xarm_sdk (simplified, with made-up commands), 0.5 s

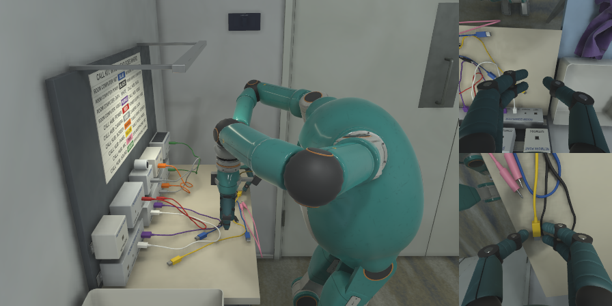R 324 -214 38, -1 -3 -100, 98 -21 -1, 21, tips 0 -20 145, 12 18 146, -12 18 147. L 363 238 182, 4 0 -100, 1 100 0, 23, tips 0 20 145, 12 -20 146, -12 -19 147. Base. Camera 339 1010 682, 2 -93 -38, -100 -2 -1
right.set_servo_cartesian([324.4, -214.1, 37.8, -179.7, 1.9, 77.7])
right.set_gripper_position(142)
right.move_thumb(0.0, -19.7, 145.3)
right.move_index(11.5, 18.5, 146.3)
right.move_middle(-11.5, 18.4, 146.6)
left.set_servo_cartesian([363.3, 237.7, 182.4, -179.9, 2.1, 179.7])
left.set_gripper_position(154)
left.move_thumb(0.0, 20.5, 145.1)
left.move_index(11.5, -19.9, 146.3)
left.move_middle(-11.5, -19.2, 146.6)
base.move(0.0, 0.0, 0.0)

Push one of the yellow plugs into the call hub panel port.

right.set_servo_cartesian([324.8, -212.6, 18.6, -179.9, 1.8, 78.7])
right.set_gripper_position(143)
right.move_thumb(0.0, -19.6, 145.1)
right.move_index(11.5, 18.8, 146.4)
right.move_middle(-11.5, 18.8, 146.7)
left.set_servo_cartesian([363.5, 237.7, 182.2, -179.9, 2.1, 179.7])
left.set_gripper_position(156)
left.move_thumb(0.0, 20.6, 145.1)
left.move_index(11.5, -20.0, 146.3)
left.move_middle(-11.5, -19.3, 146.6)
base.move(0.2, -0.2, 0.0)
